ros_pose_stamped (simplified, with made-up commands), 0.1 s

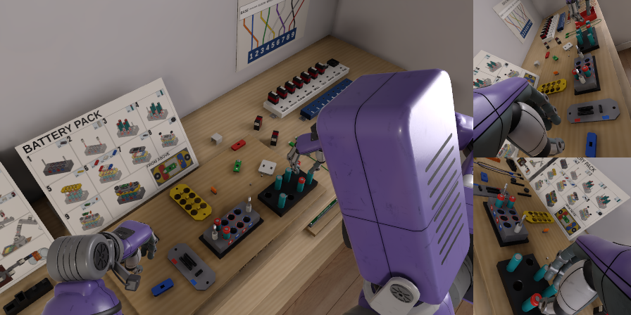R 433 -281 132, 0 0 -100, 81 58 1, 26, tips 15 27 125, 24 68 126, 6 67 125, -10 40 66. L 486 207 184, 0 0 -100, -46 89 0, 19, tips 15 -30 124, 24 -63 125, 6 -64 125, -10 -40 66. Base. Camera 108 333 889, 47 -49 -73, -70 -71 3
right_pose: {position: {x: 0.4329, y: -0.2812, z: 0.1324}, orientation: {x: 0.457, y: 0.890, z: 0.003, w: 0.001}}
right_gripper: {position: 0.0256}
right_thumb: {thumb_x: 0.0154, thumb_y: 0.0268, thumb_z: 0.1245}
right_index: {index_x: 0.0238, index_y: 0.0677, index_z: 0.1259}
right_middle: {middle_x: 0.0060, middle_y: 0.0672, middle_z: 0.1254}
right_ring: {ring_x: -0.0101, ring_y: 0.0403, ring_z: 0.0659}
left_pose: {position: {x: 0.4865, y: 0.2075, z: 0.1839}, orientation: {x: -0.239, y: 0.971, z: -0.001, w: 0.001}}
left_gripper: {position: 0.0191}
left_thumb: {thumb_x: 0.0152, thumb_y: -0.0297, thumb_z: 0.1242}
left_index: {index_x: 0.0240, index_y: -0.0634, index_z: 0.1252}
left_middle: {middle_x: 0.0058, middle_y: -0.0643, middle_z: 0.1251}
left_ring: {ring_x: -0.0101, ring_y: -0.0400, ring_z: 0.0657}
base: {forward: 0.0000, left: 0.0000, turn_left: 0.000}

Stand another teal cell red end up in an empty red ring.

right_pose: {position: {x: 0.4326, y: -0.2829, z: 0.1319}, orientation: {x: 0.456, y: 0.890, z: 0.001, w: 0.002}}
right_thumb: {thumb_x: 0.0155, thumb_y: 0.0266, thumb_z: 0.1245}
right_index: {index_x: 0.0238, index_y: 0.0683, index_z: 0.1259}
right_ring: {ring_x: -0.0101, ring_y: 0.0403, ring_z: 0.0660}
left_pose: {position: {x: 0.4864, y: 0.2072, z: 0.1841}, orientation: {x: -0.239, y: 0.971, z: 0.000, w: 0.001}}
left_gripper: {position: 0.0193}
left_thumb: {thumb_x: 0.0154, thumb_y: -0.0298, thumb_z: 0.1242}
left_index: {index_x: 0.0239, index_y: -0.0631, index_z: 0.1251}
left_ring: {ring_x: -0.0101, ring_y: -0.0401, ring_z: 0.0656}
